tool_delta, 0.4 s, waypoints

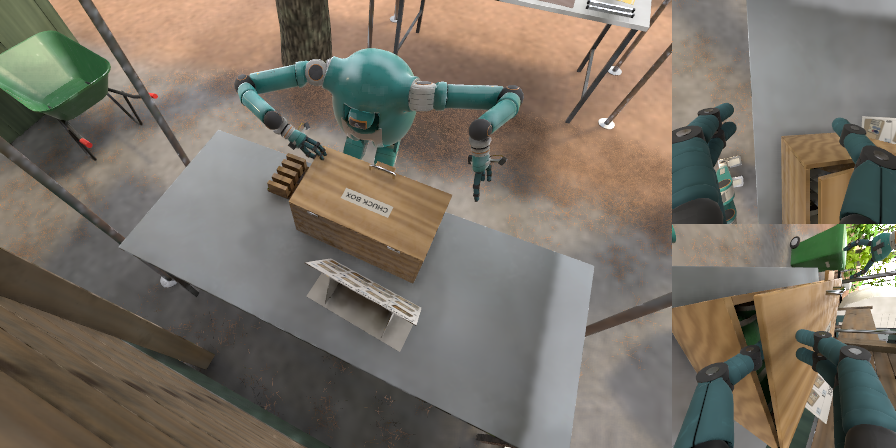R -101 1114 946, 77 51 -39, 39 -86 -34, 26, tips 0 -22 146, 12 21 146, -12 21 147. L 506 1085 758, 24 90 -36, -51 -20 -84, 109, tips 0 64 145, 12 -63 147, -12 -63 147. Base. Camera 1382, -3 87 49, 100 3 0

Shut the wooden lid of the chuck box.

R501488503503498495499t500500500i500500500m500499500 L500500500500500500499t500500500i500500500m500500500 B500500500
